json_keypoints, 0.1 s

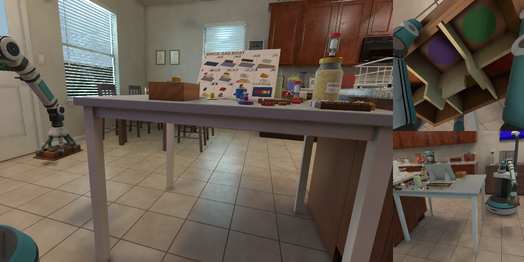R 492 440 488, 0 0 -100, 55 -84 0, 144, tips 0 -82 147, 108 -35 133, 46 64 147, -45 64 147, -108 -35 134. Base. Camera 286 -1011 888, 67 71 -21, 73 -68 3
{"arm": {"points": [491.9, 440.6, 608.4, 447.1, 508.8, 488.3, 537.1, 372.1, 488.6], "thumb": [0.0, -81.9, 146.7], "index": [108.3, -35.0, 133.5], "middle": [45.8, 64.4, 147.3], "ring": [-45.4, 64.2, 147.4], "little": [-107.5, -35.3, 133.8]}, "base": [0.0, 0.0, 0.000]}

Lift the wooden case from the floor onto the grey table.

{"arm": {"points": [492.3, 440.8, 611.9, 451.7, 502.7, 491.8, 533.2, 378.9, 491.9], "thumb": [-1.0, -54.8, 148.8], "index": [101.5, -32.8, 139.3], "middle": [49.6, 42.4, 148.3], "ring": [-48.3, 41.2, 148.4], "little": [-102.4, -33.3, 137.8]}}
